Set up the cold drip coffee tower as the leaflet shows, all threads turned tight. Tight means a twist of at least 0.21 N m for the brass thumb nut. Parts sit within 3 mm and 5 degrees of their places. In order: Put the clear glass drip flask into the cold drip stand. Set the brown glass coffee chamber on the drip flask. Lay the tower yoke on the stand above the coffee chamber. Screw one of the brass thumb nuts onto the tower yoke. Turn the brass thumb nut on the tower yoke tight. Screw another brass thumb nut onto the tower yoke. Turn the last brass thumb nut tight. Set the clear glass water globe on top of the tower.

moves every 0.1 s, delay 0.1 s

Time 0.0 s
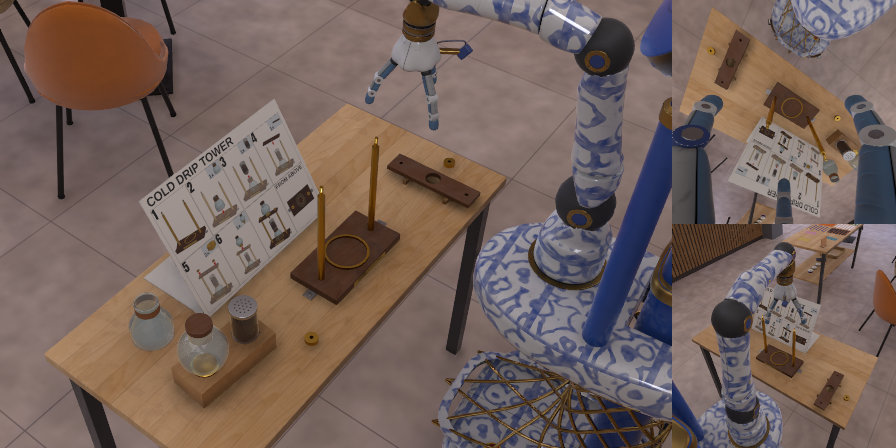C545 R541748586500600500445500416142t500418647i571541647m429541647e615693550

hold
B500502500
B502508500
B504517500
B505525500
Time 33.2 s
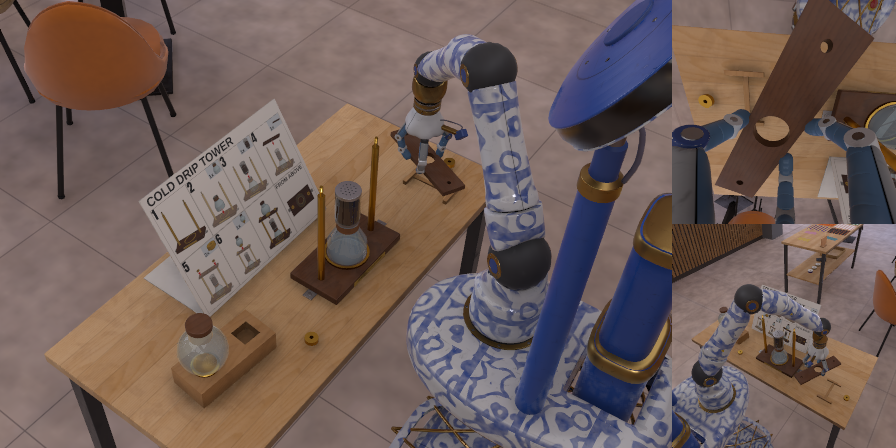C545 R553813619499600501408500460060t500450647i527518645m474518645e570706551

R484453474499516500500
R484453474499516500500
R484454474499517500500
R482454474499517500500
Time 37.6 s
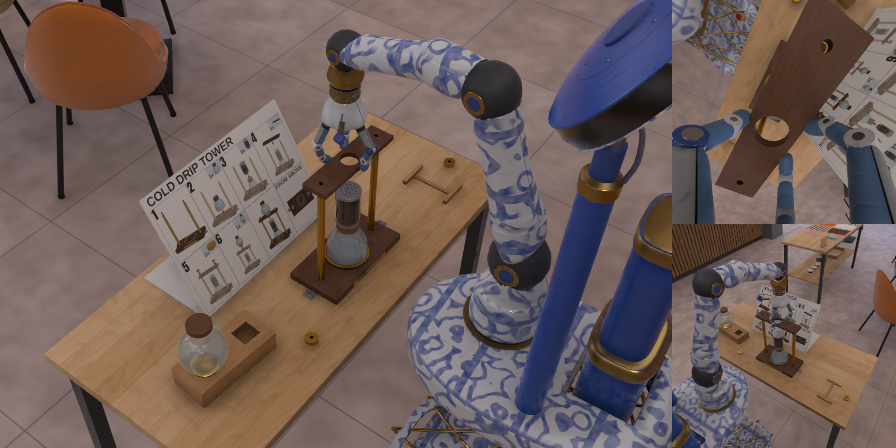C545 R509780581500600500420500560060t500450647i527518645m474518645e566697525

R500508500
R500507500
R500506500
R500506500
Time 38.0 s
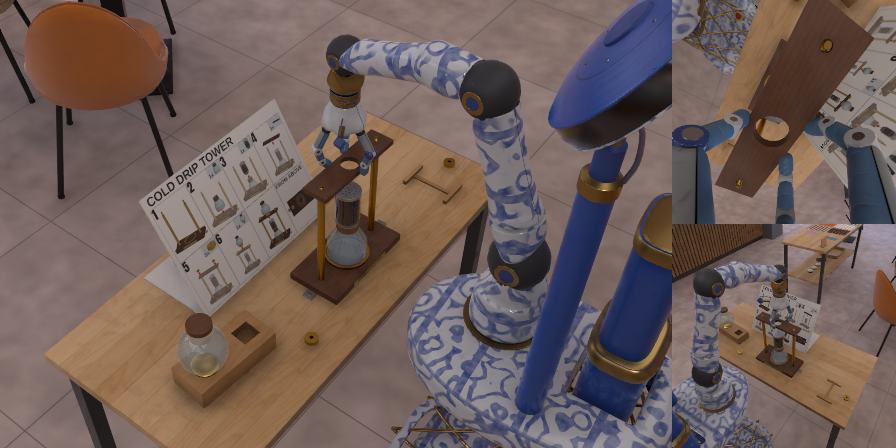C545 R509783581500600500420500560060t500450647i527518645m474518645e565697525

R500505500
R500503500
hold
hold
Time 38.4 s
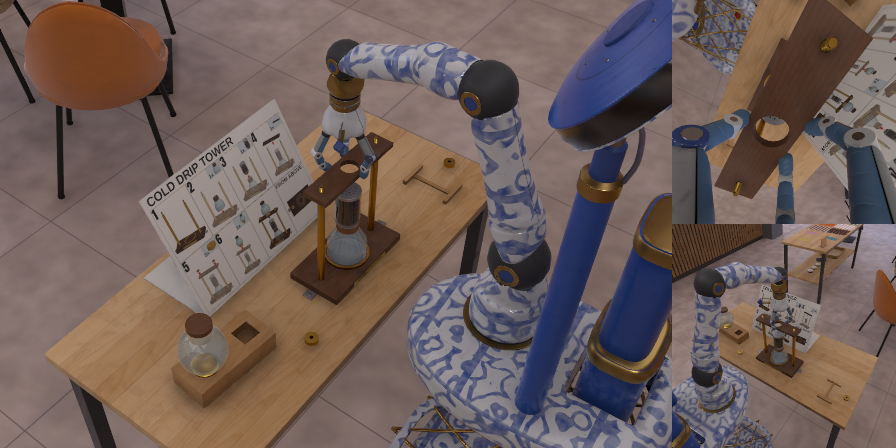C545 R509785581500600500420500560060t500450647i527518645m474518645e564698525

R501501499t500510499i500496500m501496500
R502500499t500501500i499500500m500500501
R501500499t500499500i501500500m499500500
Rt500498500i502500500m498500500
Rt500498500i503500500m497500500
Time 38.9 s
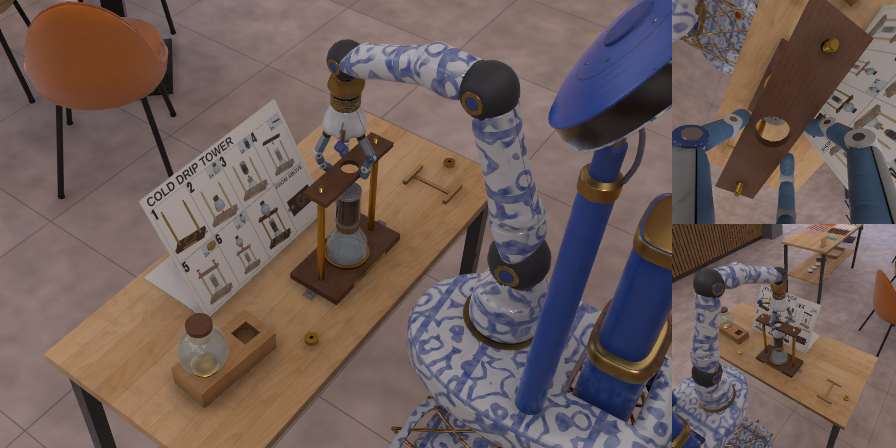C545 R509785580500600500420500560063t500448647i527520645m474520645e565697525

Rt500497500i504500500m496500500
Rt500492500i515506501m485505501
Rt500487500i525511500m473511500
R501499500t500488500i526512500m471512500
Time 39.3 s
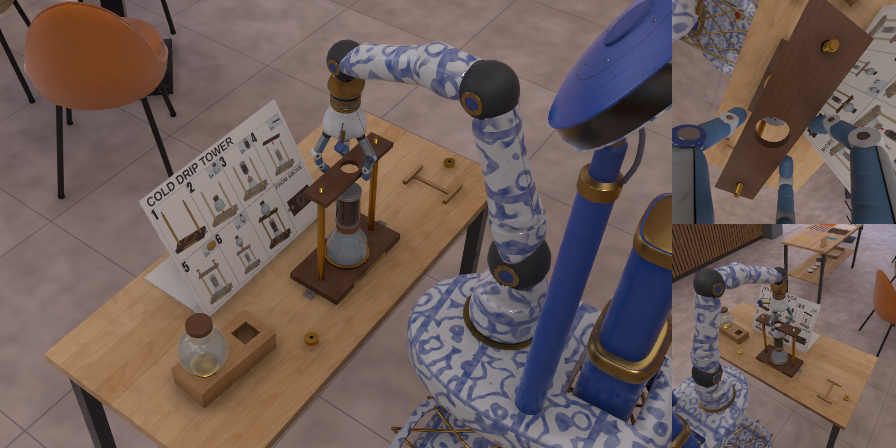C545 R509785580500600500420500560085t500440647i540525646m461524646e565697525

Rt500493500i514507500m484507500
Rt500499500i504502500m496502500
Rt500503500
Rt500504500
Rt500504499
R500495500t500508499i494497500m505497500
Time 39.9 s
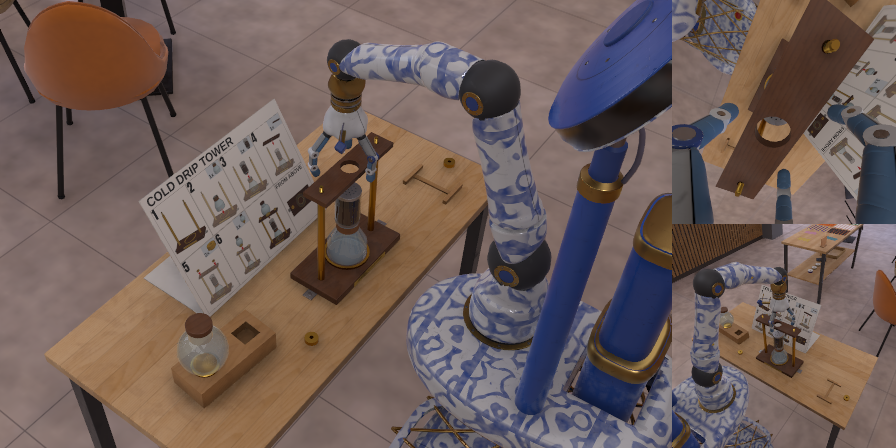C545 R509785580500600500420500560108t500437647i553531646m446531646e565697525

R500485500t500511500i490494500m510495500
R497480495t500510500i489493500m511494500
R490482485500498500500t500507500i489493500m511494500
R482486473500490500500t500505500i489494500m511494500
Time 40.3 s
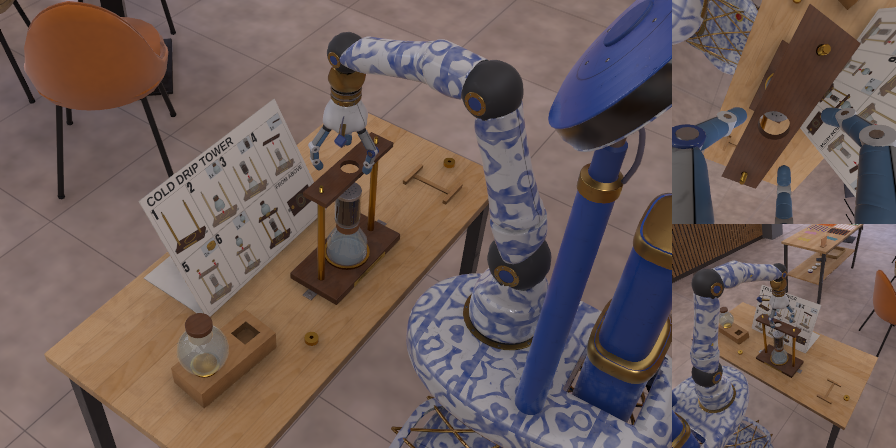C545 R508779579500600500420500560086t500448646i544525646m456526646e566697523

R477488464500477500500t500504500i489494500m510494500
R475491457500469500500t500506500i496498500m505497500
R475496453500466500500t500510500i496498500m504497500
R478504451500466500500t500502500i497498500m503498500
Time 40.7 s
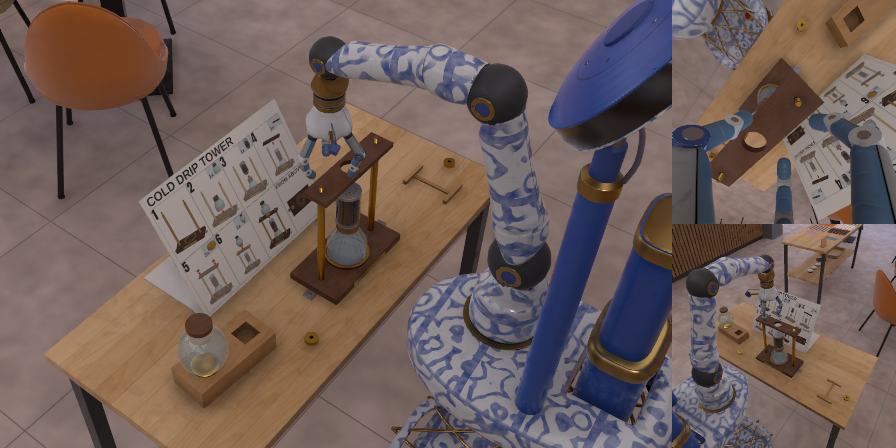C545 R498774563500600500404500528068t500454646i534520646m465520647e567696519

R482513452499466500500t500511498i484491496m516491496
R488522454499466500500t500503500i498499500m502499500
R494531459499466500500t500504501
R499539465500466500500t500501501
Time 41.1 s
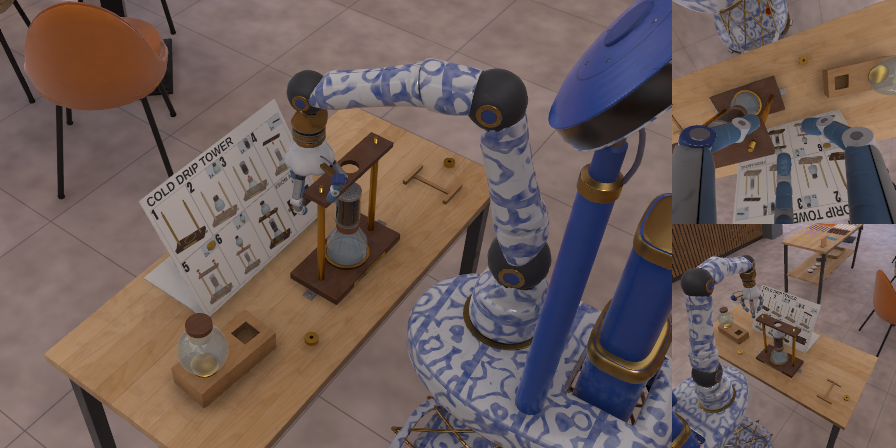C545 R491781542500600500403500478050t500462646i526515645m473516645e566696516

R502545471500466500500
R504548476499466500500
R505549481499466500500
R504551484500466500500
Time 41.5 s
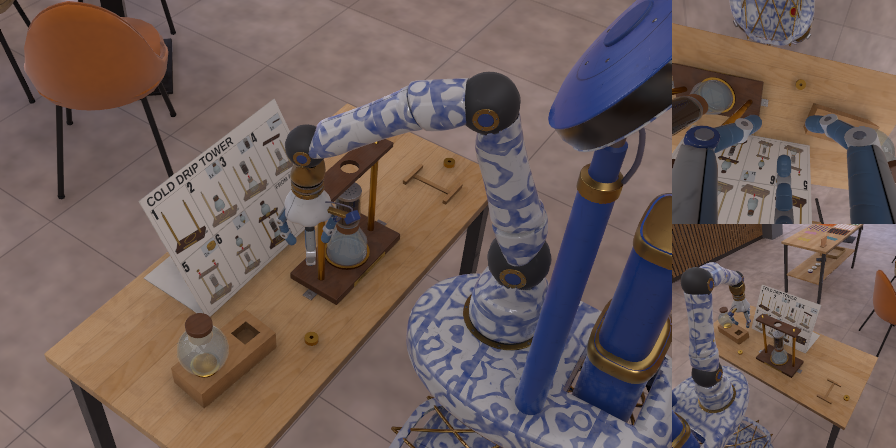C545 R492801530501600500426501433056t500463646i531518646m469518646e561697517

R503551486500466501500
R502551487500466501500
R501549488500466500500
R499545490500466500500
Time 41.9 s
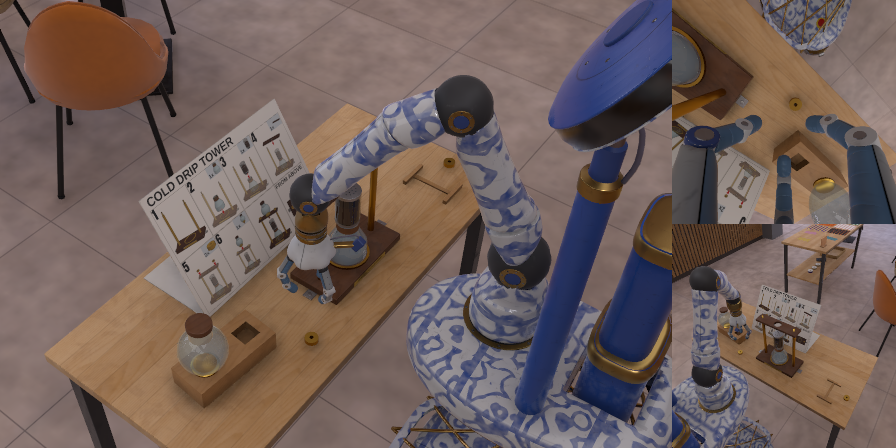C545 R493823524500600500469500405057t500463646i531518646m468518646e549703520

R498538492500467500500
R498529494500474500500
R499521495500487501500
R499513497500496501500
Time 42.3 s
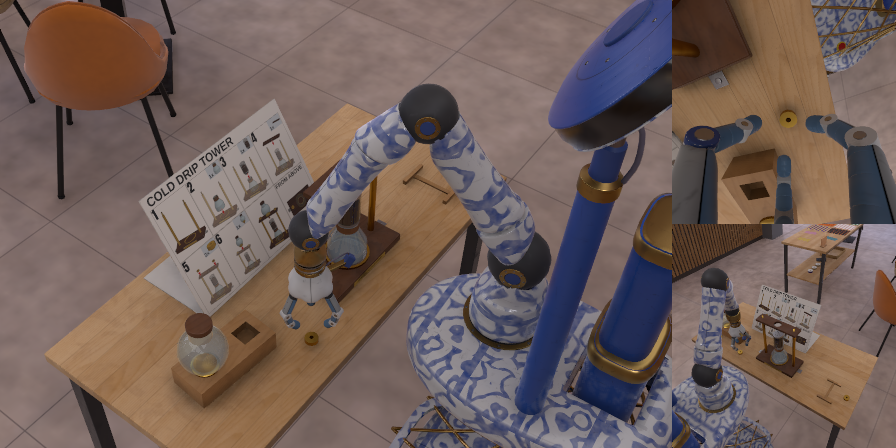C545 R493838520501600500511500401057t500463646i531518646m468518646e539709524

R500506499
hold
hold
hold
